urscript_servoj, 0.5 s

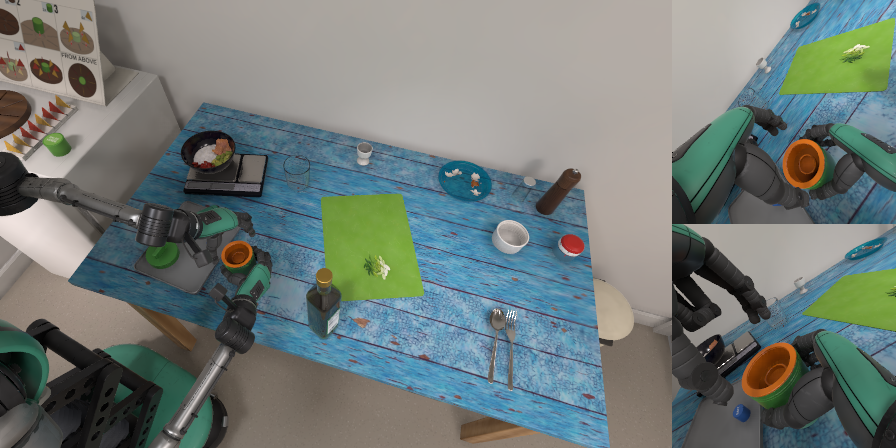R joints -13 28 14 113 78 -35 24, 487 -264 91, 39 82 -41, 91 -42 2, 65, tips 15 3 125, 21 83 126, 4 84 125, -12 85 121, -28 88 110. L joints 89 -18 -86 67 43 -79 73, 480 -264 174, 3 -2 -100, -97 26 -4, 86, tips 15 4 124, 24 -97 125, 6 -98 125, -10 -41 65, -21 -39 59. Torso joints 237. Base. Camera 195 -650 923, 50 22 -84, 45 -89 3
servoj([-0.2329, 0.4954, 0.2449, 1.9682, 1.3622, -0.6066, 0.4223]) # right
rq_move(82) # right
set_thumb([0.015, 0.003, 0.125]) # right
set_index([0.021, 0.083, 0.126]) # right
set_middle([0.004, 0.084, 0.125]) # right
set_ring([-0.012, 0.085, 0.121]) # right
set_little([-0.028, 0.088, 0.110]) # right
servoj([1.5496, -0.3082, -1.5054, 1.1719, 0.7476, -1.3755, 1.2666]) # left
rq_move(26) # left
set_thumb([0.015, 0.004, 0.124]) # left
set_index([0.024, -0.097, 0.125]) # left
set_middle([0.006, -0.098, 0.125]) # left
set_ring([-0.010, -0.041, 0.065]) # left
set_little([-0.021, -0.039, 0.059]) # left
set_torso([0.237])
set_base([0.000, 0.000, 0.0000])

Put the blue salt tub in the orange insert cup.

servoj([-0.2332, 0.4965, 0.2455, 1.9729, 1.3571, -0.6071, 0.4290]) # right
rq_move(121) # right
set_thumb([0.016, 0.024, 0.124]) # right
set_index([0.021, 0.070, 0.124]) # right
set_middle([0.005, 0.077, 0.124]) # right
set_ring([-0.012, 0.082, 0.121]) # right
set_little([-0.028, 0.089, 0.110]) # right
servoj([1.5382, -0.0971, -1.4947, 1.3906, 0.7644, -1.3433, 1.1961]) # left
rq_move(74) # left
set_thumb([0.015, -0.007, 0.124]) # left
set_index([0.024, -0.087, 0.125]) # left
set_middle([0.006, -0.087, 0.125]) # left
set_ring([-0.010, -0.040, 0.066]) # left
set_torso([0.236])
